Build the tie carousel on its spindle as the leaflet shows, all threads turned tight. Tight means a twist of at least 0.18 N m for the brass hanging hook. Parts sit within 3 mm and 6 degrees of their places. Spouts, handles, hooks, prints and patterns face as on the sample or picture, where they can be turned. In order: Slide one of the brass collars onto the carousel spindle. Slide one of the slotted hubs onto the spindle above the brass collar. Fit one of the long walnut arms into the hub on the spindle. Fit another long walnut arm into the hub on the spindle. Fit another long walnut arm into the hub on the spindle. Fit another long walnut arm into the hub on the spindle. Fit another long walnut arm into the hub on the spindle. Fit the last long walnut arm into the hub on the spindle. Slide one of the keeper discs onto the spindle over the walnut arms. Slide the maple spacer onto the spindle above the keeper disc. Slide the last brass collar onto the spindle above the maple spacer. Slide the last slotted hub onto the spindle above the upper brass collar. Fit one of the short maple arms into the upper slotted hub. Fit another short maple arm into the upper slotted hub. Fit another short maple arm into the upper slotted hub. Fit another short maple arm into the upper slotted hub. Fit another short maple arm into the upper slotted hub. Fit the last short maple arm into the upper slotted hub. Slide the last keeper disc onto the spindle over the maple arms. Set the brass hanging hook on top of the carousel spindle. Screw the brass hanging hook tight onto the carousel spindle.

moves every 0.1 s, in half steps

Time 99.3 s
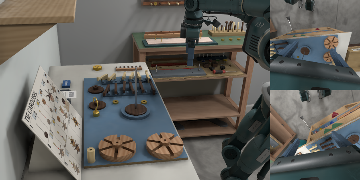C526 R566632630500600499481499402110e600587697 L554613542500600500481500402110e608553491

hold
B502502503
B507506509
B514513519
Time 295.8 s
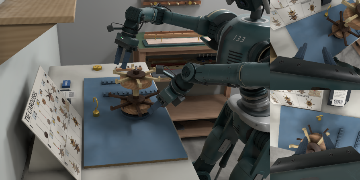C526 R484629567472594480449502586050e527594644 L516644501448578534557503582052e591578427

R468514497502536490500
R470518496500536491500
R472520497501536493500
R472524497501536493500
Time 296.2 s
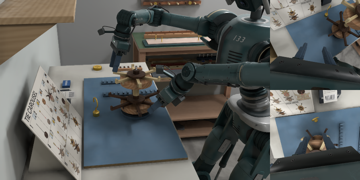C526 R476633566475596490477504597050e524594637 L516643501448578534557503582052e591578427

R472524497500536491500
R474526496500536489500
R476526495499536492500
R476528495499536492500
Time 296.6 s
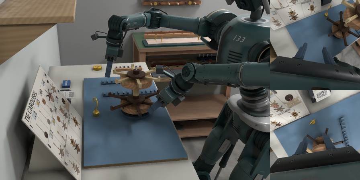C526 R471638565479598496501505600050e521596630 L516643501448578534557503582052e591578427

R476530495499536492500
R476532495498534490500
R476532495498536490500
R478530494499536492500
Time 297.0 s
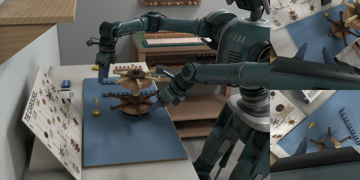C526 R465645564487599499531505595050e519598623 L516643501448578534557503582052e591578427

R478530494497536493500
R476530495496536491500
R476532495498536490500
R478534494499536492500
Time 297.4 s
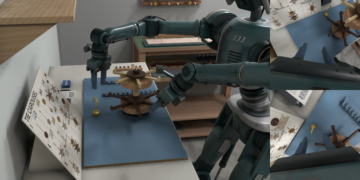C526 R461651563493600500553504585050e517601615 L516643501448578534557503582052e591578427

R480536494499532492500
R483540497498524495500
R488542499498518496500
R494528501
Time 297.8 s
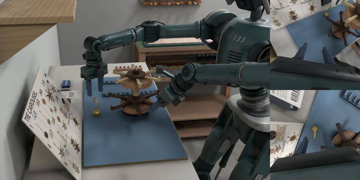C526 R457660562499600499571501571050e517605608 L516643501448578534557503582052e591578427

hold
hold
hold
hold
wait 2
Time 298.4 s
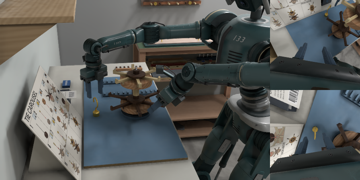C526 R456661562499600499571501570050e517606607 L516643501448578534557503582052e591578427

R500518500499502498500
R502538499
R501554497
R500556500
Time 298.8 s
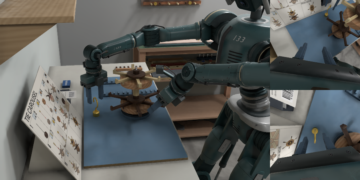C526 R456670562500600499572501569050e517609606 L516643501448578534557503582052e591578427

R500558500
R500558500
R500554500
R500544500
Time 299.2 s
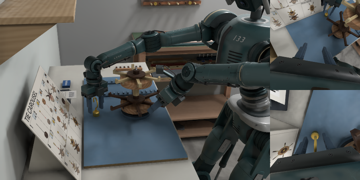C526 R456680562500600499572501569050e518615604 L516643501448578534557503582052e591578427

R500526500
R500510500
hold
R500500500500500500460
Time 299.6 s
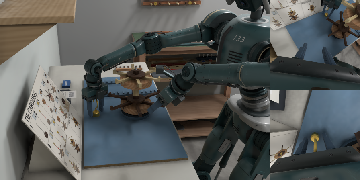C526 R457684562500600499572501569050e519616603 L516643501448578534557503582052e591578427

R500498500498500501460
R500498500498500501460
R500500500500500500461
hold
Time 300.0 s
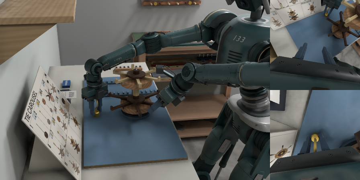C526 R456684562500600499572501569029e519616604 L516643501448578534557503582052e591578427

hold
hold
hold
R500478500
R502454499500498500500
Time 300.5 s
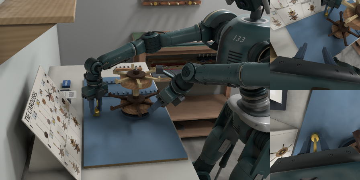C526 R457682562500600499572501570029e519616604 L516643501448578534557503582052e591578427

R503436501500490500500
R505432502500480500500
R507442501500470500500
R510458502500464500500
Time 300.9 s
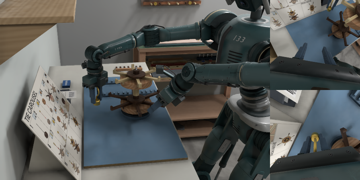C526 R458668562499600499559501581029e518609608 L516643501448578534557503582052e591578427

R512468501500462500500
R512470503500462500500
R513472501499462498500
R512472501499462498500
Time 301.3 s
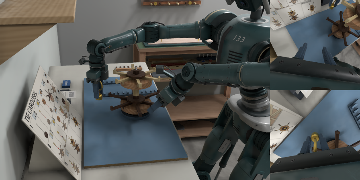C526 R461662562500600498534501594029e517606612 L516643501448578534557503582052e591578427

R512472501500462500500
R512472503500462500500
R512472503500462500500
R512472501500462500500
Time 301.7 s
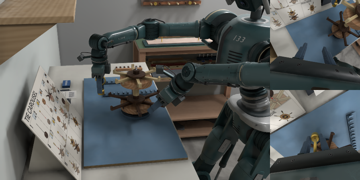C526 R463656563500600498506502600029e518604615 L516643501448578534557503582052e591578427

R512472501500462500500
R512472501500462500500
R512472501500462500500
R512474501500460500500
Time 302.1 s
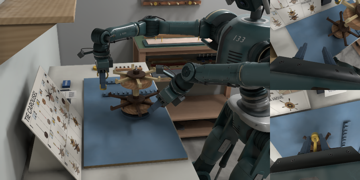C526 R466650563500600499477501597029e518601618 L516643501448578534557503582052e591578427

R512474501500462500500
R512472503500462500500
R512472503500462500500
R512474503500462500500
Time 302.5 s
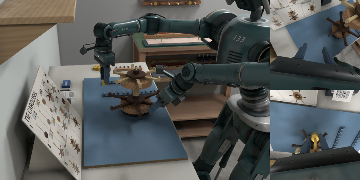C526 R468645564500600499450501587029e518599620 L516643501448578534557503582052e591578427

R513474501500462500500
R513474501500462500500
R514476502500462500500
R514478502500462500500
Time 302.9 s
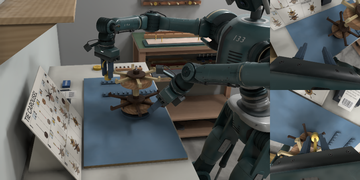C526 R471640564500600499428501569029e519596622 L516643501448578534557503582052e591578427

R514478502500462500500
R514476502500462500500
R516478502500462500500
R517480503500462500500
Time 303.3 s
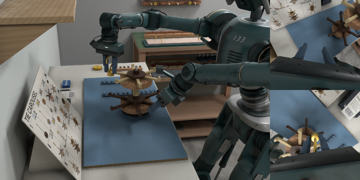C526 R474635565500600499413500549029e519595624 L516643501448578534557503582052e591578427

R517480503500462500500
R517480503500462500500
R518482501500462500500
R519482503500462500500
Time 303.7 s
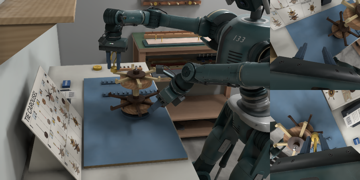C526 R478631565500600499403500522029e520593626 L516643501448578534557503582052e591578427

R519484503500462500500
R519486504500462500500
R521486504500462500500
R521486504500462500500
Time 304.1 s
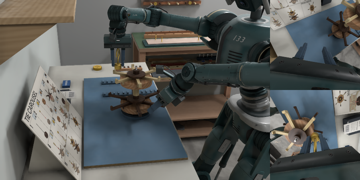C526 R483628566499600498400499490029e521592629 L516643501448578534557503582052e591578427

R521488504500462500500
R521488504500462500500e506486513
R523490503500462500500e509474516
R524490505500462500500e509476516
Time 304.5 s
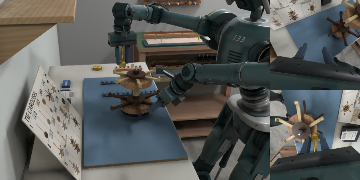C526 R487626567499600498407499463029e522589632 L516643501448578534557503582052e591578427

R526492504500462500500
R526494504500462500500
R526496504502462499500
R528496505501462497500
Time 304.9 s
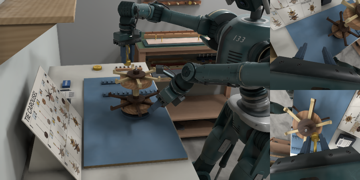C526 R493625568500600499422499438029e523588635 L516643501448578534557503582052e591578427

R528498503499464498500
R524498505500468500500
R514498502500480500500
hold
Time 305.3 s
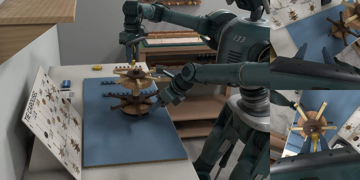C526 R497624569500600499435499424029e524589637 L516643501448578534557503582052e591578427

hold
R500500500500500500500
hold
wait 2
R514502498500502500500
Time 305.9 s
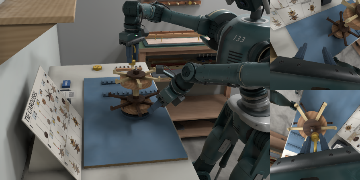C526 R497625569500600499435499424029e524589637 L516643501448578534557503582052e591578427

R527506497
R527510497500502500500
R516512497
hold
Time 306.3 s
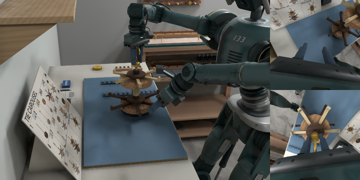C526 R502627568500600499434499425029e524590638 L516643501448578534557503582052e591578427

R502504499
hold
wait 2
R500502500
R500506500
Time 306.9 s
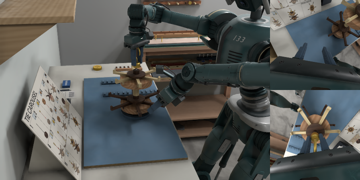C526 R502627568500600499434499425029e524590638 L516643501448578534557503582052e591578427

R500508500
R500512500
R500516500
R498500501
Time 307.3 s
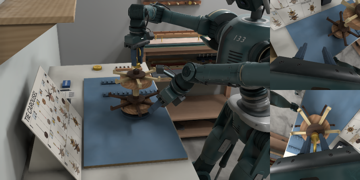C526 R502627568500600498434498425029e524590638 L517643501448578534557503582052e591578427

hold
hold
hold
hold
